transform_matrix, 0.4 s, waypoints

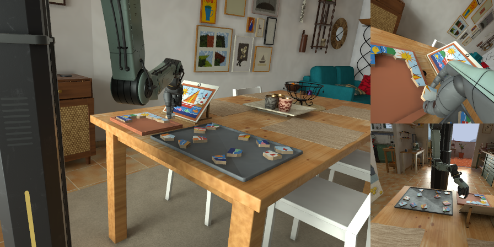R 374 475 70, 4 8 -100, 45 89 10, 25, tips 20 25 148, 20 85 150, 8 54 76, -14 51 67. Base. Camera -23 -691 371, 36 89 -27, 93 -36 5
matrix: -0.890 0.453 0.044 0.374 0.455 0.886 0.084 0.475 -0.001 0.095 -0.995 0.070; gripper: 0.025; thumb: 0.020 0.025 0.148; index: 0.020 0.085 0.150; middle: 0.008 0.054 0.076; ring: -0.014 0.051 0.067
base: 0.000 0.000 0.000

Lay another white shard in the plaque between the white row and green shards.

matrix: -0.588 0.801 0.114 0.321 0.809 0.582 0.082 0.546 -0.001 0.140 -0.990 0.064; gripper: 0.009; thumb: 0.021 0.036 0.146; index: 0.021 0.075 0.148; middle: 0.009 0.054 0.076; ring: -0.013 0.050 0.068
